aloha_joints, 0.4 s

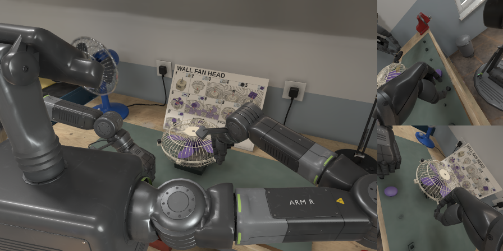R joints 109 83 -100 135 81 -62 28, 355 -262 171, -1 0 -100, 89 46 -1, 1, tips 17 36 124, 16 60 126, 7 45 63, -10 43 56, -22 42 51. L joints 93 30 -105 118 98 -42 -21, 299 -26 72, 0 0 -100, 21 98 0, 12, tips 15 -28 124, 15 -66 126, 6 -43 74, -10 -40 66, -22 -39 60. Torso joints 346. Base. Camera -286 -301 714, 82 17 -55, 20 -98 -1
[1.627, 0.517, -1.825, 2.056, 1.717, -0.727, -0.360, 0.13, 0.015, -0.028, 0.124, 0.015, -0.066, 0.126, 0.006, -0.043, 0.074, -0.010, -0.040, 0.066, -0.022, -0.039, 0.060, 1.903, 1.452, -1.742, 2.357, 1.418, -1.074, 0.493, 0.01, 0.017, 0.036, 0.124, 0.016, 0.060, 0.126, 0.007, 0.045, 0.063, -0.010, 0.043, 0.056, -0.022, 0.042, 0.051, 0.346, 0.000, 0.000, 0.000]

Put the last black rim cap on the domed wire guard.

[1.560, 0.510, -1.862, 2.026, 1.649, -0.689, -0.378, 0.13, 0.015, -0.028, 0.124, 0.015, -0.066, 0.126, 0.006, -0.043, 0.074, -0.010, -0.040, 0.065, -0.022, -0.039, 0.060, 1.903, 1.452, -1.742, 2.357, 1.418, -1.074, 0.492, 0.00, 0.017, 0.050, 0.119, 0.018, 0.044, 0.121, 0.007, 0.044, 0.064, -0.010, 0.043, 0.056, -0.022, 0.042, 0.051, 0.346, 0.000, 0.000, 0.000]
